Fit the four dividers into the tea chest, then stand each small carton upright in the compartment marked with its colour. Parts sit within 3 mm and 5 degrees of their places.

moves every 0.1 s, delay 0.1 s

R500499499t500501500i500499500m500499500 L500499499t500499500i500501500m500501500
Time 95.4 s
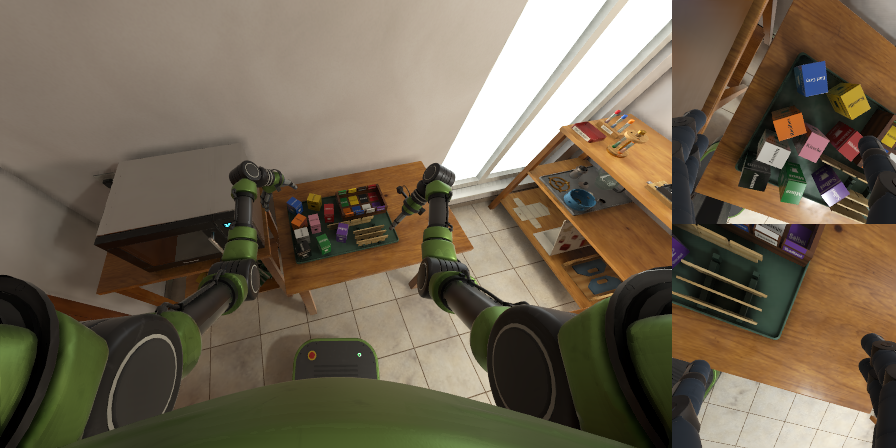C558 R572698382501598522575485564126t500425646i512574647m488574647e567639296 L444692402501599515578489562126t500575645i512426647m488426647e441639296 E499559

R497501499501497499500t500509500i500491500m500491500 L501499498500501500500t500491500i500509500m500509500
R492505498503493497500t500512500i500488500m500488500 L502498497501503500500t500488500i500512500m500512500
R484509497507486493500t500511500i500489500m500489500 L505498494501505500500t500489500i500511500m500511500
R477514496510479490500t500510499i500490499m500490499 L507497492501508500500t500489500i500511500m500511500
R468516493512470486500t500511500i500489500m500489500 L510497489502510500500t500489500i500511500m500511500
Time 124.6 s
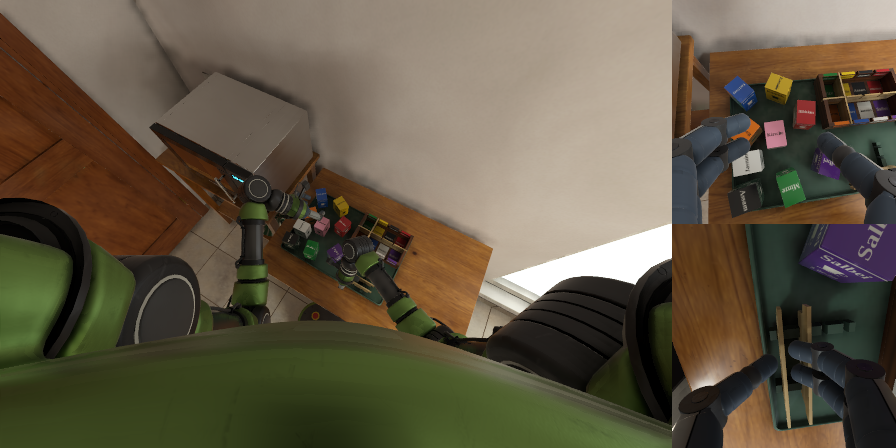C565 R514731299506599508550490586010t500486645i512513646m488513646e563652238 L483679350540581544574500433058t500538646i512463646m488463646e449652253 E505566

hold
hold
hold
R502506499
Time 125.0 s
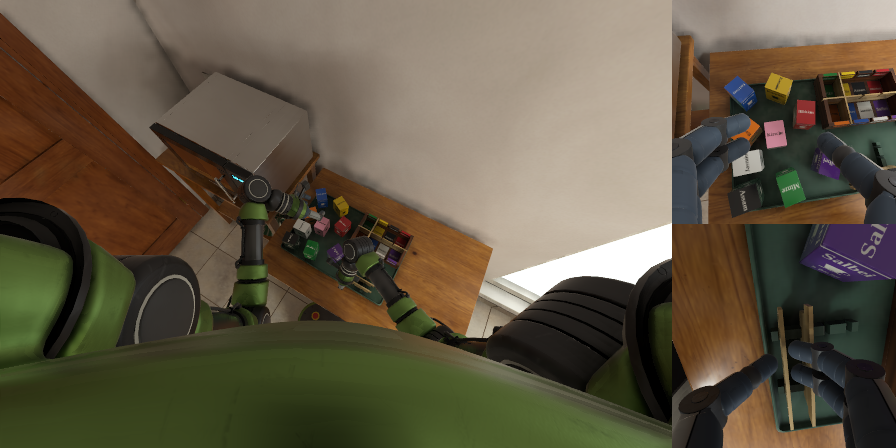C565 R514731299505600508550491586010t500486645i512513646m488513646e563652238 L483679350540581544574500433058t500538646i512463646m488463646e449652253 E505566

R503512498
R503518498
R502519498
R501514499
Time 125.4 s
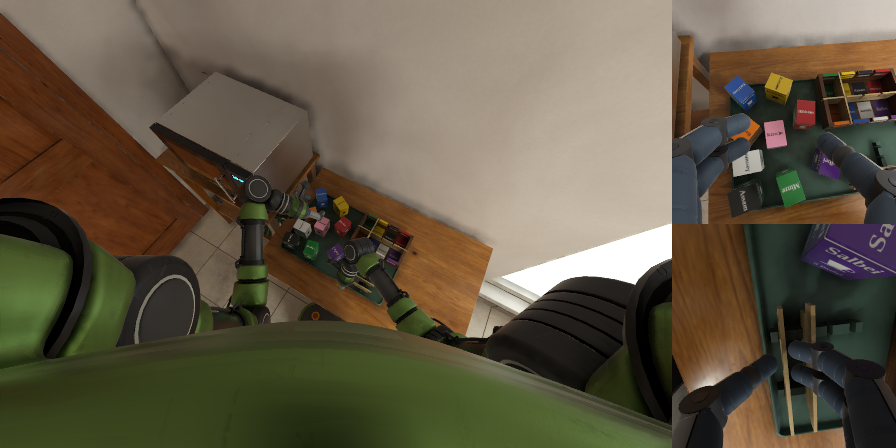C565 R514734299505600508550491586010t500486645i512513646m488513646e562652239 L483679350540581544574500433058t500538646i512463646m488463646e449652253 E505566

hold
hold
hold
hold
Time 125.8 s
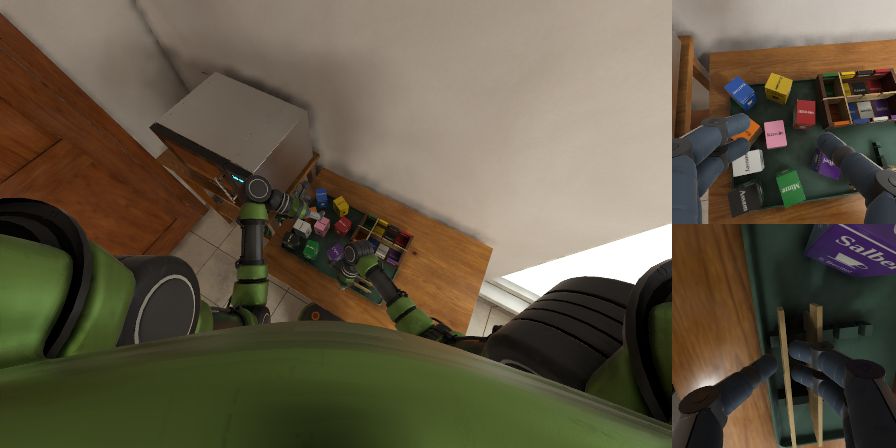C565 R514738299505600508550491586010t500486645i512513646m488513646e562652239 L483679350540581544574500433058t500538646i512463646m488463646e449652253 E505566

R500500500t500505500i500496500m500496500
R501500500
Rt500505500
R501497500t500505500i500496500m500496500
R501483500t500501500i500496500m500496500
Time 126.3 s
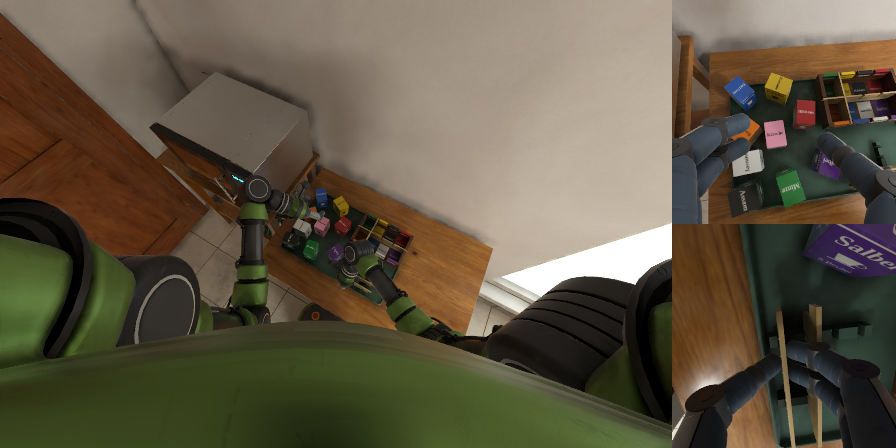C565 R515738299505600508550491586003t500490646i512510646m488510646e562652240 L483679350540581544574500433058t500538646i512463646m488463646e449652253 E505566

R501467501500501500500t500503499i500499500m500499500
R507454508500508500500t500509495i500495497m500495497
R515450517500516500500t500515492i500491495m500491495
R524461528500526499500t500516492i500489495m500489495
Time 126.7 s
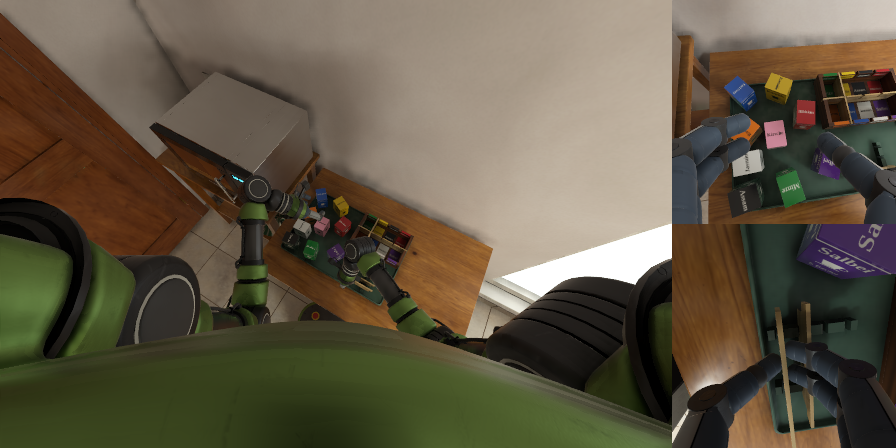C565 R515730300505600508552491585001t500491646i512509647m488509647e563652238 L483679350540581544574500433058t500538646i512463646m488463646e449652253 E505566

R531475537500533499500t500514493i500489495m500489495
R535488542500538499500
R537495545500540499500
R538498545501541499500
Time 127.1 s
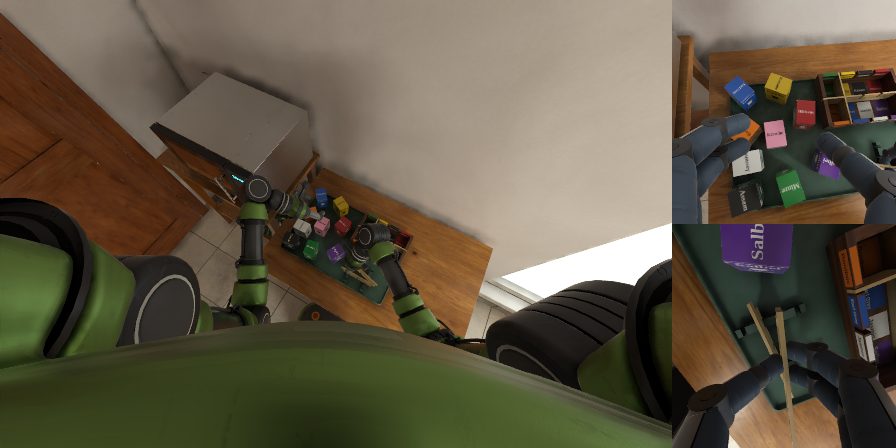C565 R523720310507600506576491565000t500493644i512508646m488509646e561652238 L483679350540581544574500433058t500538646i512463646m488463646e449652253 E505566

R538499545501541499500
R539499544501541499500
R538499545501541500500
R538500545501541500500
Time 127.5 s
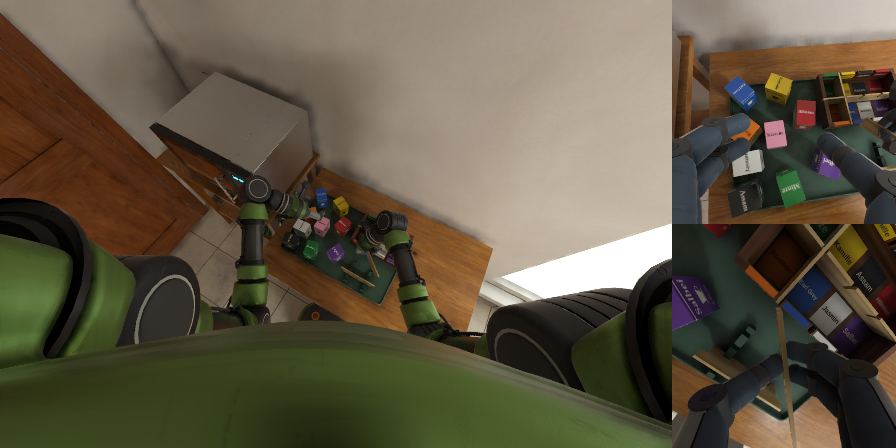C565 R535720324510600502596490526000t500493644i512508646m488509646e559652243 L483679350540581544574500433058t500538646i512463646m488463646e449652253 E505566

R538499546501541499500
R538499546500540499500
R537500544500539499500
R531505537501533499500
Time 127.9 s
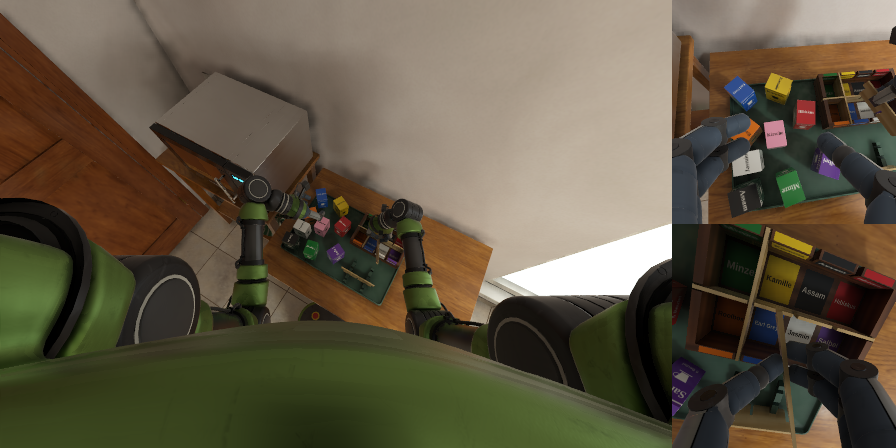C565 R547720339510599497598490481000t500493644i512508646m488509646e558652251 L483679350540581544574500433058t500538646i512463646m488463646e448652253 E505566

R524511528501526499500
R514510516501516499500
R507506507
hold
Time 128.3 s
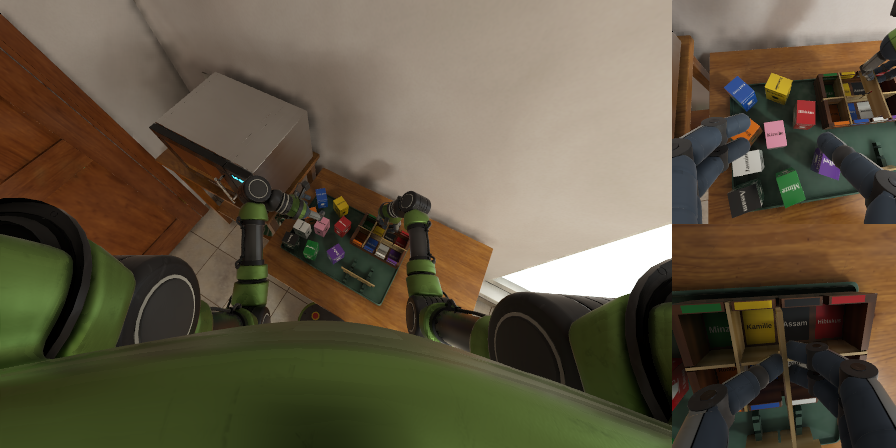C565 R556723349509599494587489452000t500493644i512508646m488509646e559651259 L483679349540581544574500433058t500538646i512463646m488463646e448652252 E505566

hold
R500500499
hold
R499499499502500499500
R498496497506501497500
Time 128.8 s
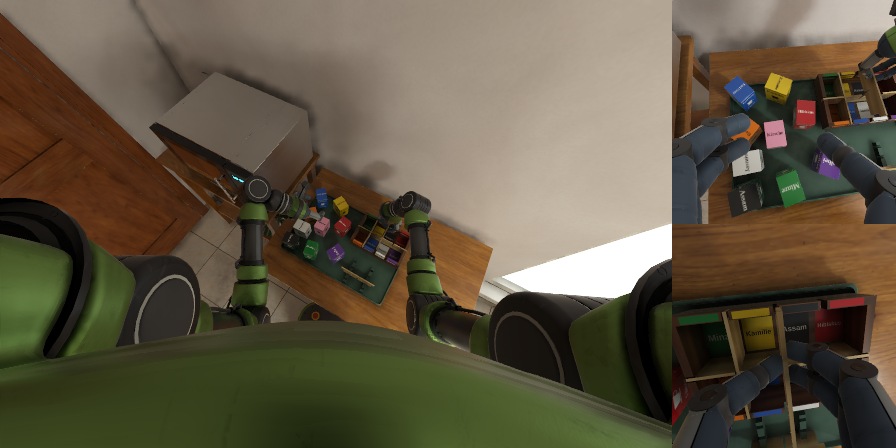C565 R557723350509599494585489449000t500493644i512508646m488509646e560651259 L483679349540581544574500433058t500538646i512463646m488463646e448652253 E505566

R497496496508501496500
R498499496
R499503497
R500505499t500513494i500488495m500488495
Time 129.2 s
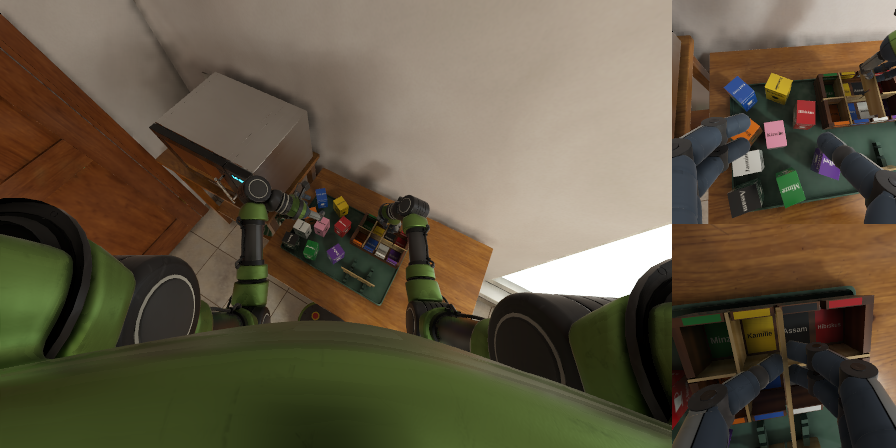C565 R556723349513599500585490448000t500493644i512508646m488509646e559652255 L483679349540581544574500433058t500538646i512463646m488463646e448652252 E505566

R500507499
R500507500
R500508499
R500508499
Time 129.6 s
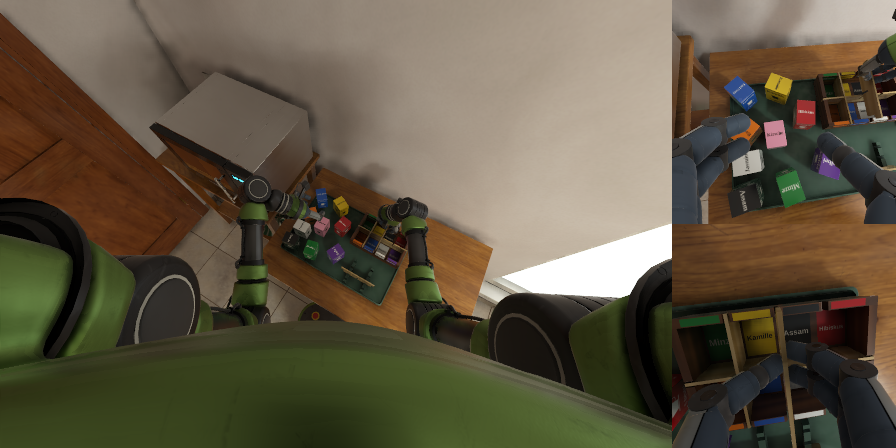C565 R556725349513599501585490448000t500493645i512508646m488508646e559652254 L483679349540581544574500433058t500538646i512463646m488463646e448652253 E505566

R500507499
R500507499
R500507499
R499507499
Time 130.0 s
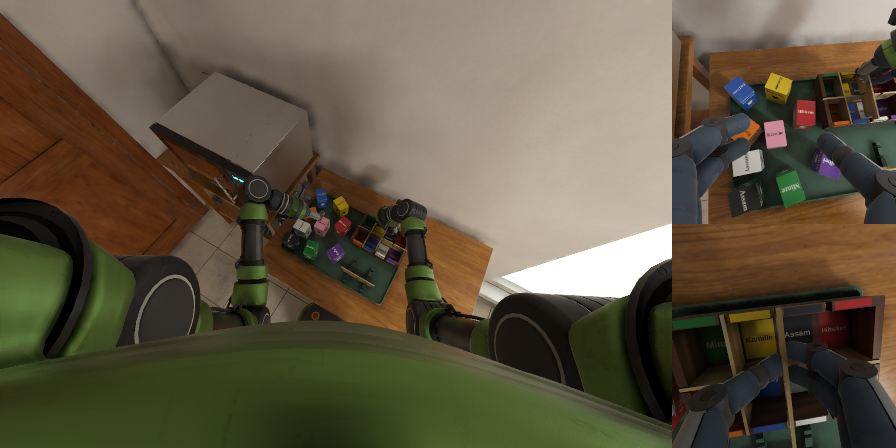C565 R556727349513599501585490448000t500492645i512508646m488508646e559652255 L483678349540581544574500433058t500538646i512463646m488463646e448652253 E505566

R499506499
R499504498
R499503498
R499502498
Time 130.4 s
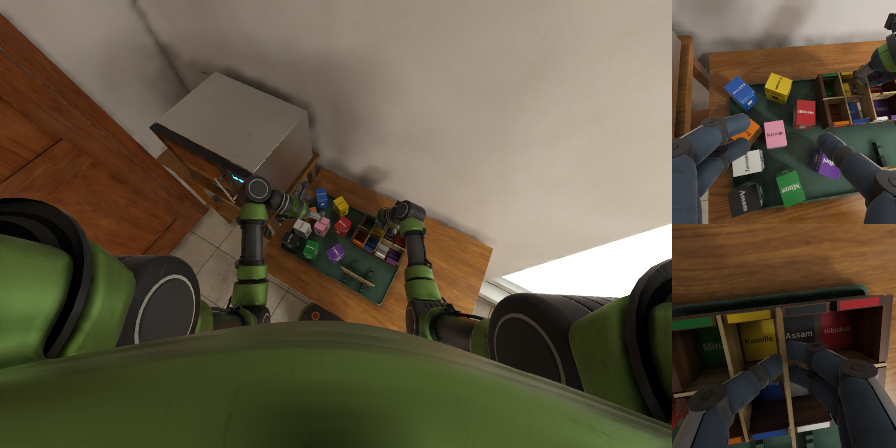C565 R556729349513599501585490448000t500492645i512508646m488508646e559652255 L483679349540581544574500433058t500538646i512463646m488463646e448652252 E505566

R500503498
R500504499
R500505500499500501500
R500507500
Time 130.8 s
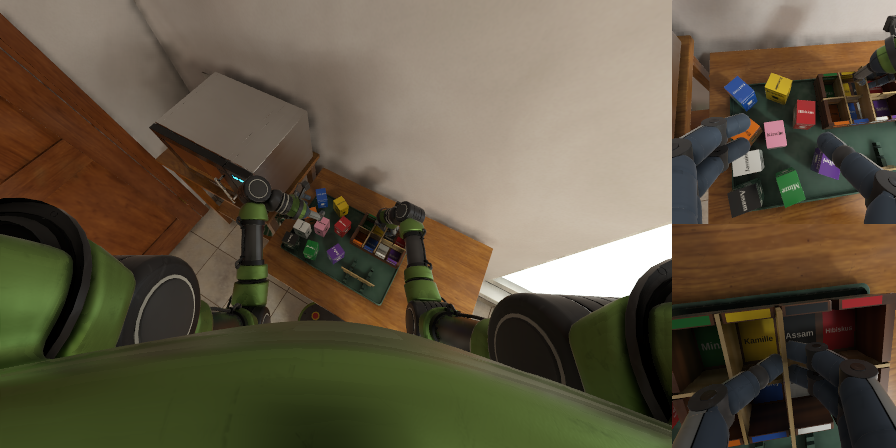C565 R556730349513599501585490448000t500492645i512508646m488508646e559652255 L483679349540581544574500433058t500538646i512463646m488463646e448652253 E505566

R501507501498500502500
R502507501497500502500
R502507502496500502500
R501507501496500502500
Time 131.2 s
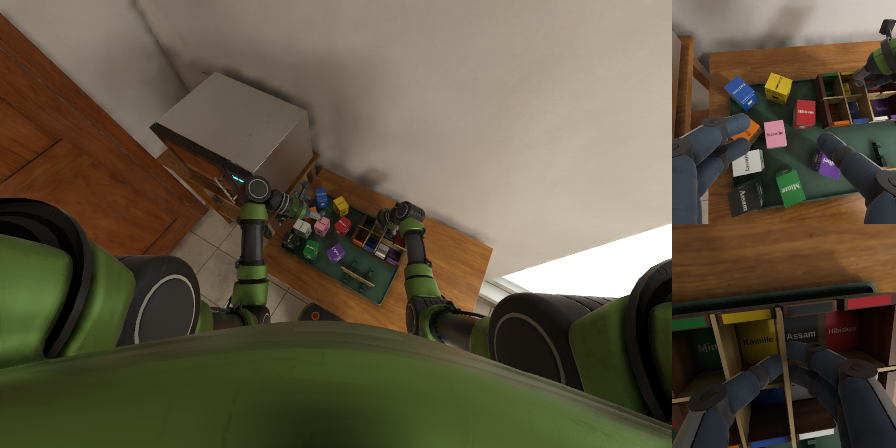C565 R556733349511599499585490448000t500492645i512508646m488508646e559651258 L483679350540581544574500433058t500538646i512463646m488463646e449652253 E505566

R501506502496500502500
R501507501
R501507500
R501507500
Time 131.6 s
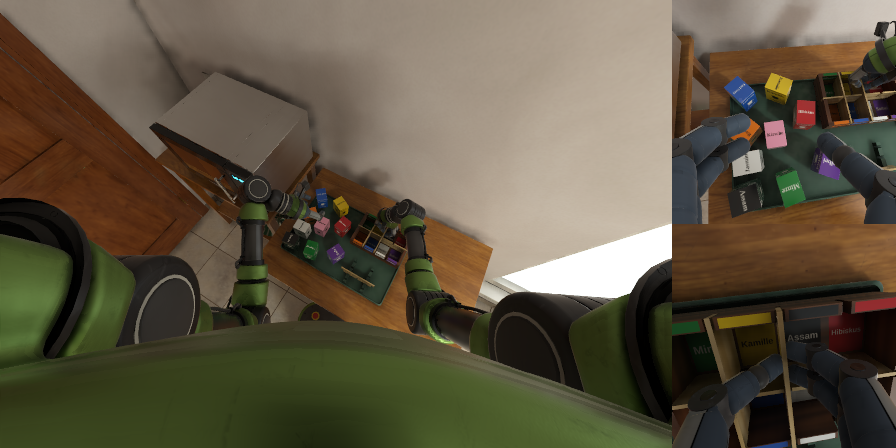C565 R556735350509599495585489449000t500492645i512508646m488508646e560651262 L483679349540581544574500433058t500538646i512463646m488463646e448652252 E505566

R500505499
hold
hold
hold
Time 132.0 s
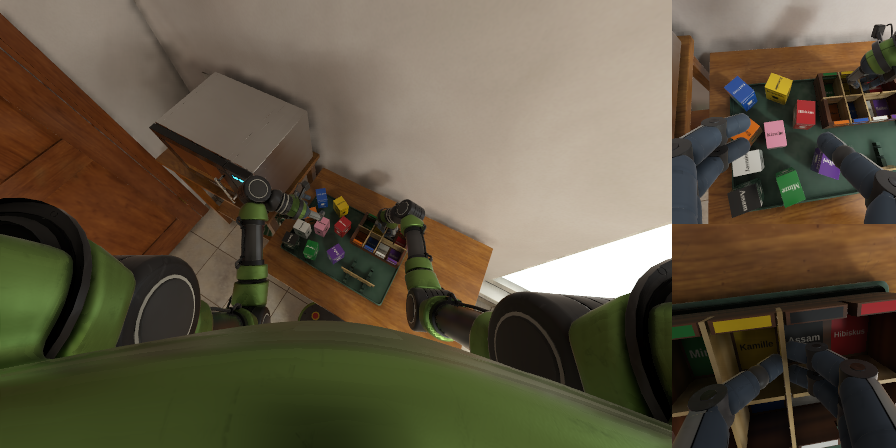C565 R556737350509599495585489448000t500493645i512508646m488508646e560650263 L483678349540581544574500433058t500538646i512463646m488463646e448652253 E505566

Rt500507497i500493497m500493497
R500500499t500501500i500499500m500499500
R500499499t500499500i500501500m500501500
R500496498t500497500i500503500m500503500
R497485495500496500500t500497500i500503500m500503500
R493473490500491500500
R483473480500481500500t500498500m500501500
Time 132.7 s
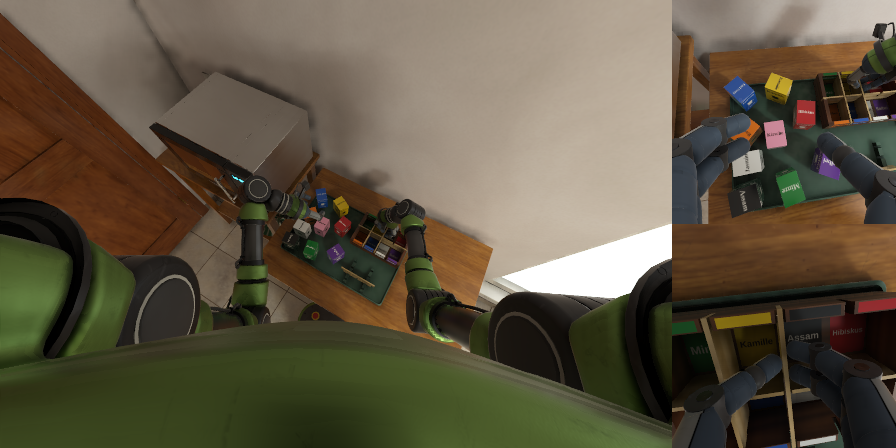C565 R556735349509599495586489450005t500489645i512511646m488511646e560651262 L483679349540581544574500433058t500538646i512463646m488463646e448652252 E505566

R474481469500470500500t500498500i500501500m500501500
R467491461500462501500t500498500
R465497458500458501500t500498500i500501500
R464499458499458501500
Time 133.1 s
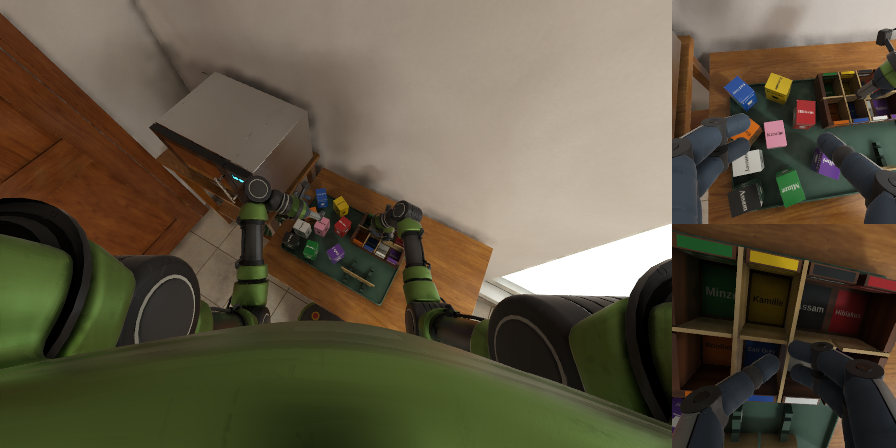C565 R548729341510599498597489479009t500487645i512512646m488513646e559652255 L483678349540581544574500433058t500538646i512463646m488463646e448652253 E505566

R464500457499457501500
R464499457499457501500
R464499457500457501500
R464500456500457501500
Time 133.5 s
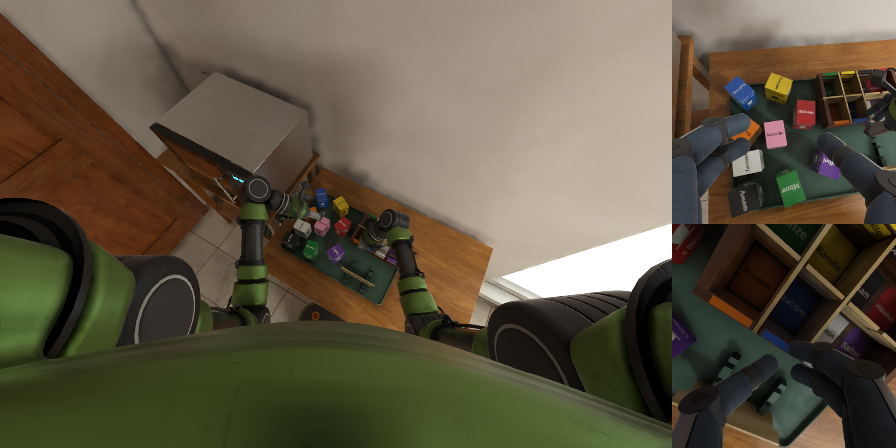C565 R537729328510599502596490525010t500486645i512513646m488513646e558652248 L483679349540581544574500433058t500538646i512463646m488463646e448652253 E505566

R464500457500458500500
R464500457499458500500
R465500459499459500500
R470505463499464501500
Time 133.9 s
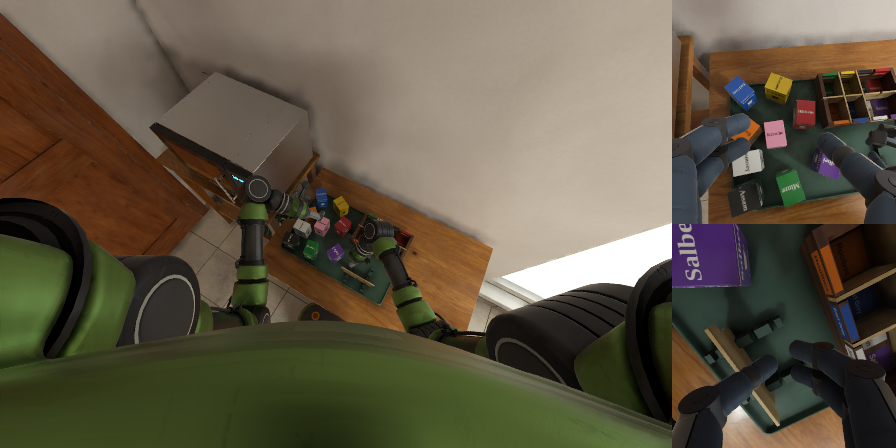C565 R525729315508599507575490566010t500486645i512513646m488513646e559652243 L483679350540581544574500433058t500538646i512463646m488463646e449652253 E505566

R476509470499471501500
R485508481500482501500
hold
hold
